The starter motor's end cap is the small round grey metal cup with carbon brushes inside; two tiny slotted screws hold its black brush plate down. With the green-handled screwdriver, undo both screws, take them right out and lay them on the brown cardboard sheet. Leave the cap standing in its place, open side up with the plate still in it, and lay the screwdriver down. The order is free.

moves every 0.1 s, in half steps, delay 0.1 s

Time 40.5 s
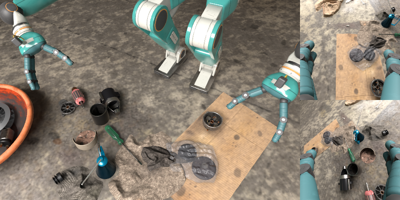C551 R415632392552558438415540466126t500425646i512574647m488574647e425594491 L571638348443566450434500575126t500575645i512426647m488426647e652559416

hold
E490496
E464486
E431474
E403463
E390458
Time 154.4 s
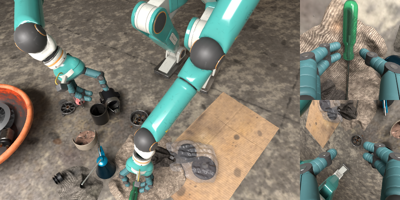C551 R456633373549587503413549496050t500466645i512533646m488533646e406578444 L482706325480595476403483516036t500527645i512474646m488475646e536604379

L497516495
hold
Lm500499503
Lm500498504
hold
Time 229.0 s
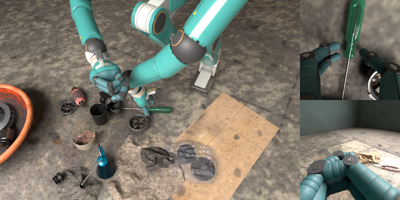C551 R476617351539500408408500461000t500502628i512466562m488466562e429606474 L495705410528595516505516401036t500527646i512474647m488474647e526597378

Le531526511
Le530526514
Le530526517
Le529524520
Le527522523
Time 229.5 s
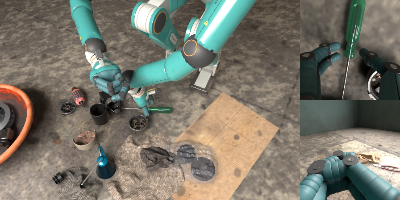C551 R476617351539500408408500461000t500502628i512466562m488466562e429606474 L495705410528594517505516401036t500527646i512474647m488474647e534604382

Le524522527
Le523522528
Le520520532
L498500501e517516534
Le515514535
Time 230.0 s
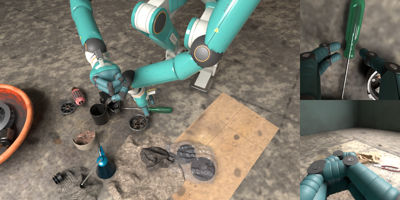C551 R476617351539500408408500461000t500502628i512466562m488466562e429606474 L495705410529594517505516401036t500527646i512474647m488474647e540609390

L499500498e514514536
Le511512540
Le508508540
L501502502
L503504501500500500500
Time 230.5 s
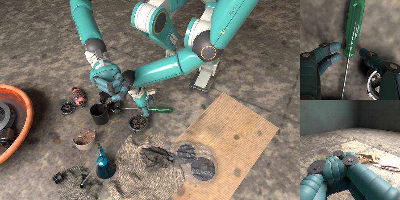C551 R476617351539500408408500461000t500502628i512466562m488466562e429606474 L495705410529594517505516401036t500527646i512474647m488474647e542612399

L504506500502498499500
L504504500
L502502499
L502502499e497498492
Le497498492
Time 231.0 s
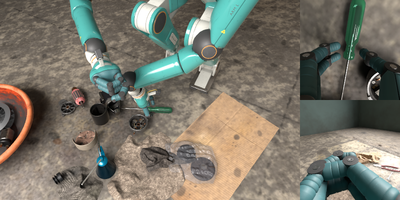C551 R476617351539500408408500461000t500502628i512466562m488466562e429606474 L496706410529594518506517402036t500527646i512474647m488474647e542611399

hold
hold
Lt500493500i500507500m500506500
Lt500487500i500513500m500513500
Lt500487500i500513500m500513500
Lt500495498i500504498m500505498
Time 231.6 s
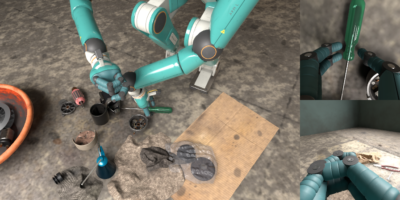C551 R476617351539500408408500461000t500502628i512466562m488466562e429606474 L496706410529594518506517402020t500519646i512482647m488481647e542611398

Lt500486493i500509495m500512494
Lt500477487i500515492m500520490
Lt500474485i500518491m500523489
Lt500480490i500512495m500520492
Lt500484493i500510496m500518493
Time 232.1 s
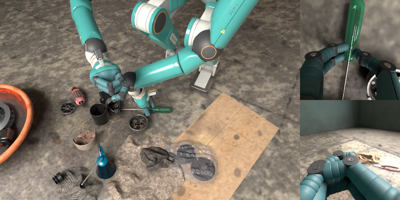C551 R476617351539500408408500461000t500502628i512466562m488466562e429606474 L496706410529594518506517402009t500512643i512490644m488483646e542611398

Lm500519493
Lt500485493
L502498499
L502494496
L505490492e509502485
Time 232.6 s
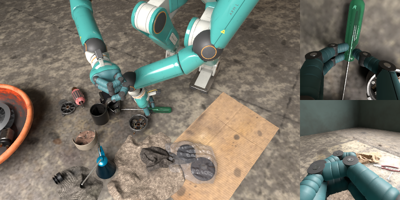C551 R476617351539500408408500461000t500502628i512466562m488466562e429606474 L496705410529594518506517402009t500513643i512490644m488483646e543612398

L508490486500508500500e508500476
L512492478500514500500e508500471
L514494474502518499500t500483492i500510496m500520491e507498470
L517496470502522499500t500480490i500512495m500522490e506496465
L520498471499522498500t500477488i500514494m500524489e505494464
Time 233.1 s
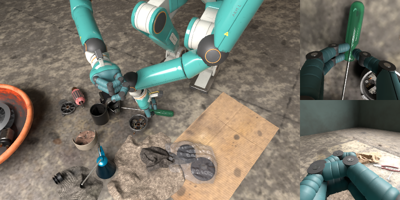C551 R476617351539500408408500461000t500502628i512466562m488466562e429606474 L499704405531594515495517402008t500513643i512491644m488484646e545611390

L519500474500520500500t500476487i500515493m500526488e505492464
L517500478500518500500e505494471
L512500481500514500500i500516492m500527487e503496479
L506500491
hold
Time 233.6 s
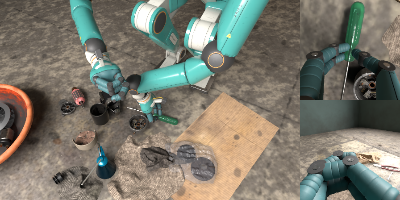C551 R476617351539500408408500461000t500502628i512466562m488466562e429606474 L503704399533594509479517404007t500512643i512491644m488484646e547610383

hold
L500506500
L500510500
L500510500
L500508500t500477488m500526487
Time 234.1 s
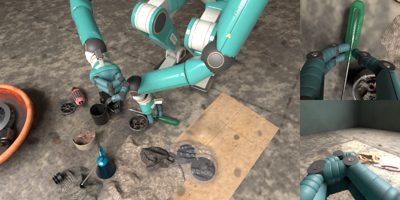C551 R476617351539500408408500461000t500502628i512466562m488466562e429606474 L503705399533594510479517404007t500512643i512492644m488484646e546610384

L500506500
hold
hold
Lt500488495i500508497m500513495
Lt500500499i500501500m500501500
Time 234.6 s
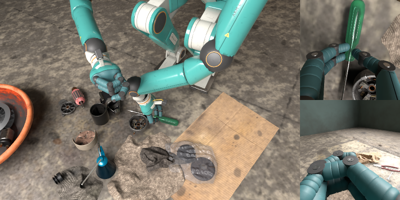C551 R476617351539500408408500461000t500502628i512466562m488466562e429606474 L503705399533594509479517404007t500512643i512492644m488484646e545610384

Lt500501500i500498500m500499500
Lt500502500i500497500m500497500
Lt500503500i500495501m500497500
Lt500509501i500488502m500492500
Lt500513501i500486502m500491499
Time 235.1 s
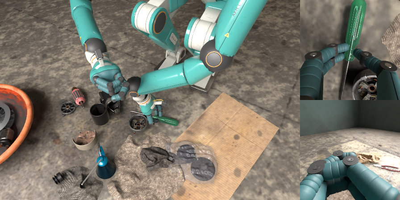C551 R476617351539500408408500461000t500502628i512466562m488466562e429606474 L503706399533594509479517404015t500516644i512488644m488480647e545610385

Lt500510501i500489502m500494499
Lt500505501m500498500
Li500497501
hold
hold
L502500499499504506500i500499500
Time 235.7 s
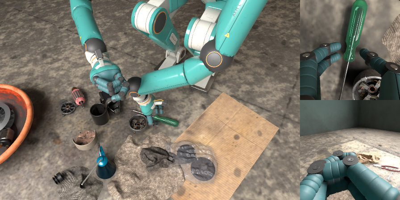C551 R476617351539500408408500461000t500502628i512466562m488466562e429606474 L503706399533594509479517404036t500527645i512475646m488474647e545610385

L502498499496506512500
L503496501493508519500e541504474
L506496501494510525500e549500465
L506500501494512528500
L506502501494512528500
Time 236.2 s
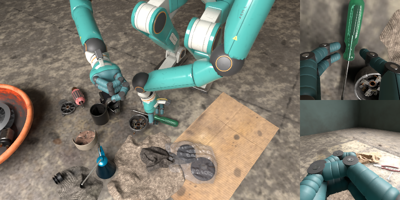C551 R476617351539500408408500461000t500502628i512466562m488466562e429606474 L503705398518598503470508405036t500527645i512474646m488474647e557611378

L506504501495510522500
L506504501495506515500
hold
L500502500499500503500
L499500498
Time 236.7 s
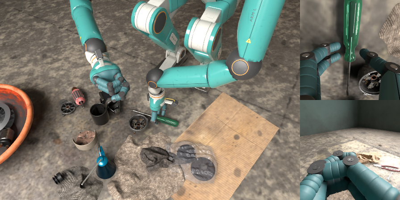C551 R476617351539500408408500461000t500502628i512466562m488466562e429606474 L504706399503600498463499407036t500527645i512474646m488474647e563611377

hold
L500500500
L500504500
L500508500
L500510500
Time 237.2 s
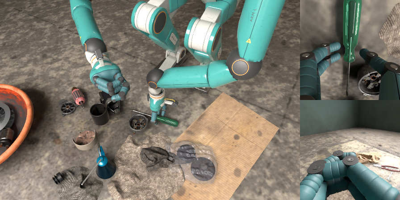C551 R476617351539500408408500461000t500502628i512466562m488466562e429606474 L504707398503600498464499407036t500527645i512474646m488474647e563611377

L500508500
hold
hold
Lt500492500i500508500m500508500
Lt500488500i500512500m500511500
Lt500488500i500512500m500512500
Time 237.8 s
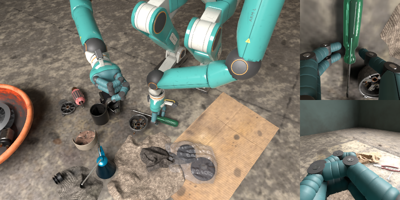C551 R476617351539500408408500461000t500502628i512466562m488466562e429606474 L504708399503600499463500407025t500521645i512480647m488477647e563611378

Lt500495500i500505500m500512500
Lt500494498i500505498m500506498
Lt500483492i500512495m500515494
Lt500474486i500520491m500523490
Lt500472484i500521490m500524490
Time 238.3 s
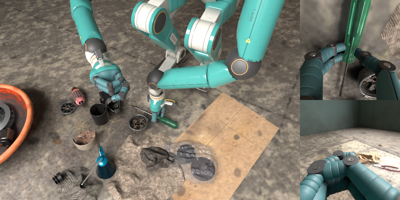C551 R476617351539500408408500461000t500502628i512466562m488466562e429606474 L504708399503600499463500407013t500514645i512487646m488481646e563611378

Lt500472484i500521490m500524490
hold
hold
L501492497
L500482496
L498468497
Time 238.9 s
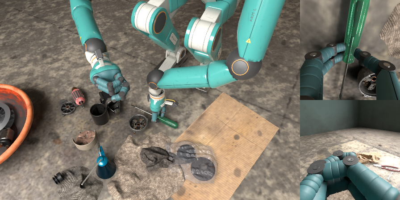C551 R476617351539500408408500461000t500502628i512466562m488466562e429606474 L504705398503600498463499407012t500513644i512487646m488482646e564611377

L498456497
L498446489
L500442481e511484462
L501444471
L504452465
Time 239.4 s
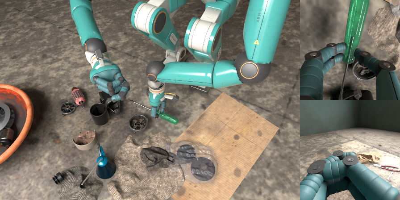C551 R476617351539500408408500461000t500502628i512466562m488466562e429606474 L504691393502600498463499407012t500513644i512487646m488482646e567608369

L503466472
L502480480
L499490491
hold
L500500500
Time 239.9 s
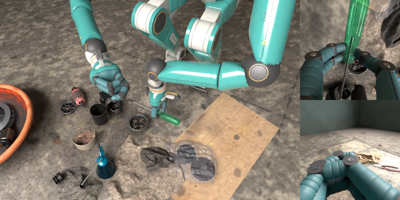C551 R476617351539500408408500461000t500502628i512466562m488466562e429606474 L504687389503600498464499407012t500513644i512487646m488482646e569606365

hold
Ri500531464m500525467
Rt500493505i500513479m500511479
Rt500469516i500496517m500495519
Rt500440517i500514566m500515567
Rt500430508i500569592m500570592
Rt500450499i500610580m500610580
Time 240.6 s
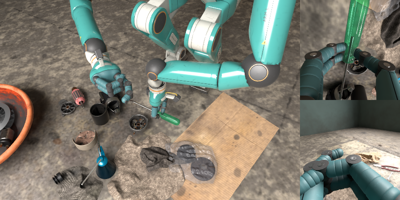C551 R476617351539500408408500461000t500464650i512455575m488455575e429606474 L504687390503600498464499407012t500513644i512487646m488482646e569606365

Rt500463493
Rt500470491i500614575
Rt500468489
Rt500473491i500614576m500614576
Rt500471489
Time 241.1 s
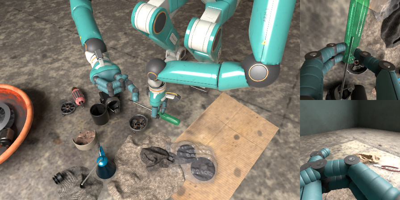C551 R476617351539500408408500461000t500450650i512453574m488453574e429606474 L504687390503600498464499407012t500513644i512487646m488482646e569606365

Rt500475490
Rt500475490i500614577
Rt500475490m500615577
Rt500474490m500615577
Ri500614577m500614577
Rt500474490
hold
hold
Rt500474490
Ri500614578
Rt500475490
Rm500614578
Ri500614578
hold
hold
Rm500614578
Rt500476491i500613578
hold
hold
hold
Rm500613578
hold
hold
hold
hold
hold
Rt500477491
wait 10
Lt500473485m500524489
hold
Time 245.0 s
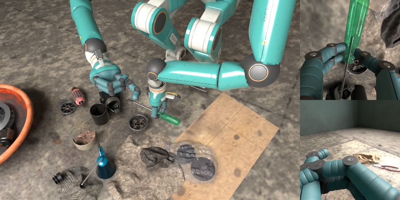C551 R476617351539500408408500461000t500450646i512452574m488452573e429606474 L504687390503600498464499407012t500513644i512487645m488482646e569606365

hold
Rt500485493i500587584m500587584
Rt500493493i500532564m500532564
Rt500510497i500503522m500503522
Rt500529497
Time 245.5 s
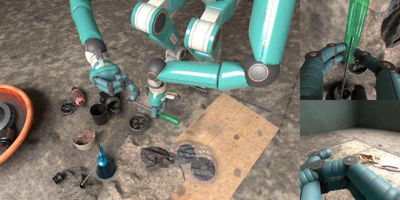C551 R476617351539500408408500461000t500459644i512452574m488452574e429606474 L504687390503600498464499407012t500513644i512487645m488482646e569606365

Rt500528496i500503521m500503521
Rt500528494i500502521m500502521
Rt500527490i500502520m500502520
Rt500526489i500502520m500502520
Rt500521489i500503519m500503519
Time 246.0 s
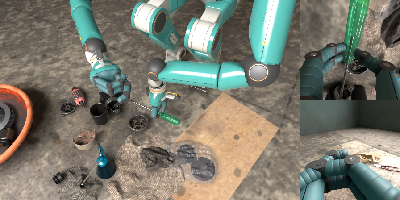C551 R476617351539500408408500461000t500494637i512457574m488456573e429606474 L504687390503600498464499407012t500513644i512487645m488482646e569606365

Rt500516490i500503519m500503519
Rt500513491i500503519m500503519
Ri500503518m500503518
Rt500506496i500501514m500501514
Rt500511498i500501531m500501527
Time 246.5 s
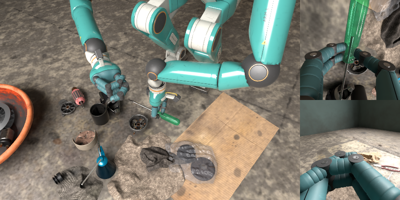C551 R476617351539500408408500461000t500506628i512462574m488462573e429606474 L504687390503600498464499407012t500513644i512487645m488482646e569606365

Rt500520501i500509555m500507553
Rt500529500i500527574m500523573
Rt500531495i500540573m500546577
Rt500531487i500554559m500549558
Rt500520487i500546529m500540526
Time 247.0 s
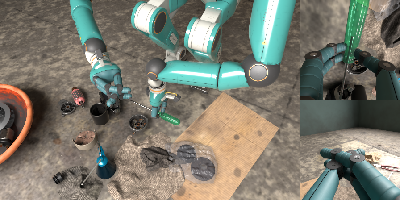C551 R476617351539500408408500461000t500521641i512470637m488470638e429606474 L504687390503600498464499407012t500513644i512487645m488482646e569606365

Rt500515488i500523514
Rt500509491i500495495m500502502
Rt500503493i500473442m500475449
Rt500492495i500498396m500496398
Rt500488494i500528400m500531395
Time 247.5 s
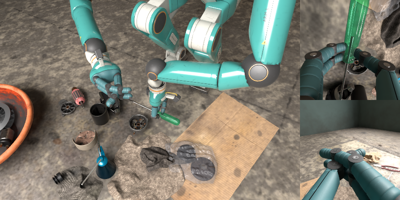C551 R476617351539500408408500461000t500521634i512456593m488455594e429606474 L504687390503600498464499407012t500513644i512487645m488482646e569606365

Rt500486498i500539420m500536417
Rt500484502m500535440
Ri500533452m500530456
Rt500484506i500532455m500530457
Rt500492501i500529456m500532455
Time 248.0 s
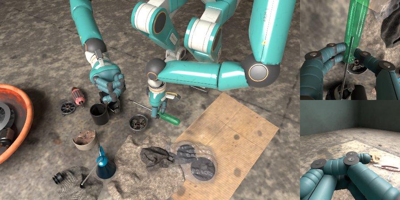C551 R476617351539500408408500461000t500525620i512463569m488463567e429606474 L504687390503600498464499407012t500513644i512487645m488482646e569606365

Rt500488502i500528455
Rt500485509m500531455
Rt500487508
Rt500483515i500528454m500530455
Rt500476524
Ri500527454
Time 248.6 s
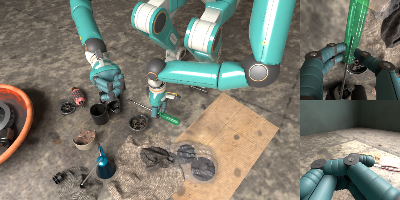C551 R476617351539500408408500461000t500526620i512463569m488464567e429606474 L504687390503600498464499407012t500513644i512487645m488482646e569606365

Rt500474523
Rt500471521m500530454
Rt500469520
Rt500467518
Rt500466515
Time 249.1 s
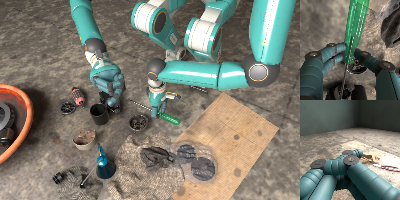C551 R476617351539500408408500461000t500509645i512463569m488464567e429606474 L504687390503600498464499407012t500513644i512487645m488482646e569606365

Rt500464512
Rt500467510i500514462m500517461
Rt500466507i500497497m500497492
Rt500471505i500497513m500496513
Rt500475503i500500512m500499513
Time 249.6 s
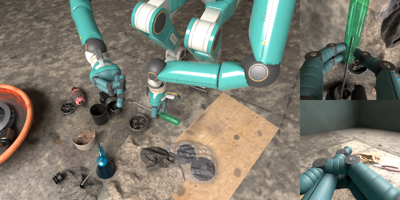C551 R476617351539500408408500461000t500496653i512456577m488456575e429606474 L504687390503600498464499407012t500513644i512487645m488482646e569606365

Rt500476503i500504510m500503510
Rm500505509
hold
Rt500473504
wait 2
Rt500472504i500505512m500504512
Rt500449501i500527551m500527552
Rt500422491i500582576m500581577
Rt500406479i500633561m500631564
Rt500403476i500645548m500646550
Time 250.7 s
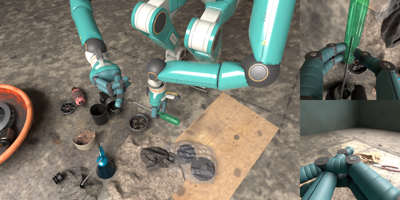C551 R476617351539500408408500461000t500496651i512446596m488445592e429606474 L504687390503600498464499407012t500513644i512487645m488482646e569606365

Rt500405476i500650538
Rt500410475i500654533m500654536
Rt500411474i500657530m500656535
Rt500411474i500658529m500659532
Rt500410474i500652532m500660531
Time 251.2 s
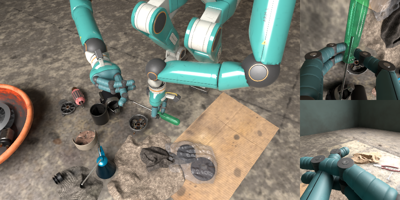C551 R476617351539500408408500461000t500490650i512442604m488440601e429606474 L504687390503600498464499407012t500513644i512487645m488482646e569606365

Rt500406471i500655530m500655534
Rt500409473i500658525m500659530
Rt500407471i500653529m500653531
Rt500405469i500658526m500652531
Rt500407472i500653529m500655528
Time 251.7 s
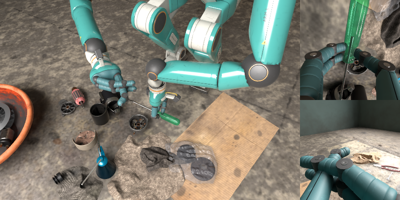C551 R476617351539500408408500461000t500491649i512442606m488442609e429606474 L504687390503600498464499407012t500513644i512487645m488482646e569606365

Rt500405470i500655528
Rt500405470i500652530
Rt500408472i500654528
Rt500409473i500658526
Ri500653530
Rt500408473i500657527
Rt500405471i500653529
Rt500405470i500657525
Rt500408472i500654528
Rt500409472i500653529
Ri500655528
Rt500406471
Rt500405471i500655523
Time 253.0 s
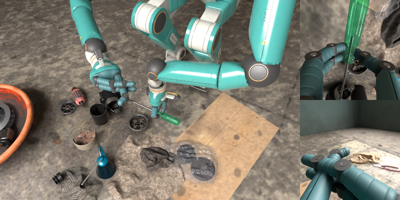C551 R476617351539500408408500461000t500489649i512442607m488441608e429606474 L504687390503600498464499407012t500513644i512487645m488482646e569606365

Ri500657522
Rt500405470i500655523
Rt500409472i500657522
hold
Rt500407470i500655525
Rt500406470i500657523
Ri500655525
Rt500410471i500656526
Rt500410472i500655528
Rt500410472i500653528
Ri500650530
Ri500652528
Ri500653529
Ri500658526
Ri500655529
Ri500653528
Ri500656525
Ri500653528
Ri500650531
Ri500655527
Ri500651530
Ri500657527
Ri500653530
Ri500652530
Ri500658525
Ri500655527
Ri500653528
Ri500650530
Ri500656526
Ri500652530
Ri500657527
Ri500653530
Ri500652529
Ri500650530
Ri500656526
Ri500652530
Ri500657527
Ri500653530
hold
Ri500650530
Ri500653528
Rt500409474i500642535m500647532
Rt500410476i500599550m500606548
Rt500410476i500553545m500561545
Rt500411477i500514517m500521524
Ri500508509m500508510
Rt500414476i500508509m500507510
Ri500507509m500506510
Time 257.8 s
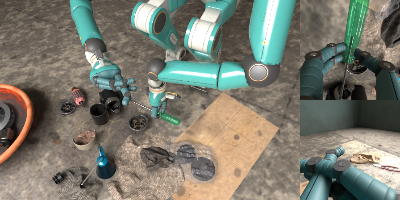C551 R476617351539500408408500461000t500476653i512438592m488438605e429606474 L504687390503600498464499407012t500513644i512487645m488482646e569606365

Rt500425474i500507508m500506509
Rt500427474i500507508m500508512
Rt500429475i500507508m500510517
Ri500507508
Ri500507507m500510515
Rm500508513
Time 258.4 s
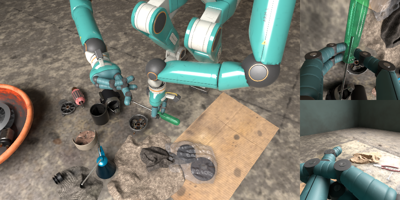C551 R476617351539500408408500461000t500475654i512440586m488437603e429606474 L504687390503600498464499407012t500513644i512487645m488482646e569606365

Ri500507507m500507511
Ri500506507m500506510
Ri500506507m500508513
Ri500506507
hold
hold
Ri500506507
hold
hold
Ri500506507
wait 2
Rt500449490m500506508
Rt500470499
Rt500470498i500506516m500506508
Ri500506513m500506508
Rt500473497i500507519m500506508
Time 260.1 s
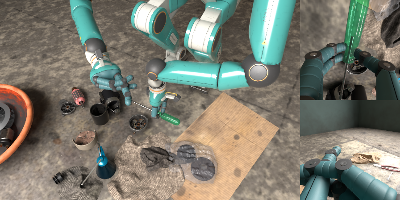C551 R476617351539500408408500461000t500475656i512439587m488436595e429606474 L504687390503600498464499407012t500513644i512487645m488482646e569606365

Ri500508521m500506508
Ri500508522m500506508
Ri500509521m500506507
Ri500509521
Ri500509521m500506507
Ri500510521
Ri500510521m500506507
Rt500477498i500507507
Ri500507507m500506507
Ri500507507
Rt500475499i500507507m500506507
Rt500475499i500507510
Ri500508521m500506507
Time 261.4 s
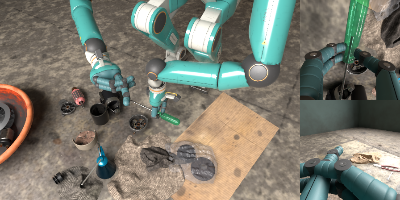C551 R476617351539500408408500461000t500477655i512439591m488438585e429606474 L504687390503600498464499407012t500513644i512487645m488482646e569606365

Rt500476499i500508521m500506507
Rt500476499i500509521
Ri500510521m500506507
Rt500477499i500510521m500506507
Ri500510521
Ri500510521m500506507
Ri500510521
Ri500511521m500506507 L502498499500502500500
Ri500511521 L504492491501504502500
Ri500511521m500506507 L507486481503508505500
L511480476504510507500
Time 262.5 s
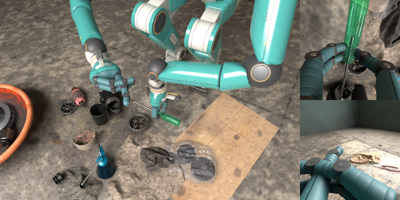C551 R476617351539500408408500461000t500478655i512438595m488439582e429606474 L505685387500600499459500409012t500513644i512487645m488482646e571604363

Ri500511521 L512478474504510507500
Ri500511521m500506507 L511478472505512508500
Ri500511521 L512478471504514510500
Ri500511521 L516476469504514510500
Ri500511521 L515474467505514511500
